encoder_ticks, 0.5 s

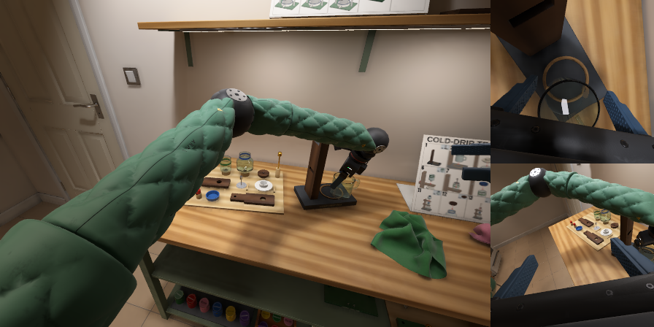R joints 32 51 -1 129 -69 69 -16, 600 -247 400, 23 93 -28, 96 -26 -7, 110. L joints 99 2 -114 66 -91 84 135, 936 -99 103, 19 32 -93, 94 -32 8, 100. Torso joints 599. Camera 149 24 601, 81 28 -52, 32 -95 -1
2415,2629,2035,3515,1268,2830,1861,110,3176,2075,753,2797,1012,3002,3586,100,599

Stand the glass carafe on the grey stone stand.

2415,2629,2034,3515,1268,2830,1862,110,3168,2041,735,2766,1011,3035,3570,100,599
